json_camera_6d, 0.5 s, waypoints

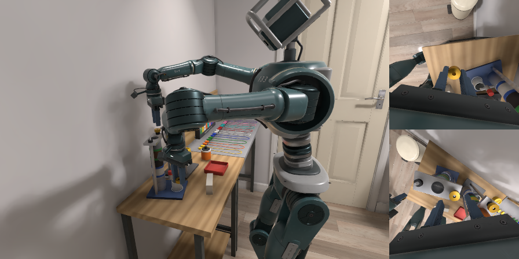R -176 -36 1022, 5 95 32, -39 -27 88, 50. L -59 190 842, 6 95 31, -73 -17 66, 27. Base. Camera 608, -5 -95 -31
{"right": {"position": [-0.176, -0.036, 1.022], "rotation": [-0.920, 0.166, -0.356, -0.390, -0.273, 0.879], "gripper": 0.050}, "left": {"position": [-0.059, 0.190, 0.842], "rotation": [-0.681, 0.268, -0.682, -0.730, -0.171, 0.662], "gripper": 0.027}, "base": [0.000, 0.000, 0.000]}

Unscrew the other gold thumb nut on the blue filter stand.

{"right": {"position": [-0.176, -0.036, 1.022], "rotation": [-0.920, 0.164, -0.357, -0.390, -0.274, 0.879], "gripper": 0.050}, "left": {"position": [0.021, 0.285, 0.852], "rotation": [-0.954, 0.148, -0.259, -0.292, -0.283, 0.914], "gripper": 0.018}, "base": [0.000, 0.000, 0.000]}
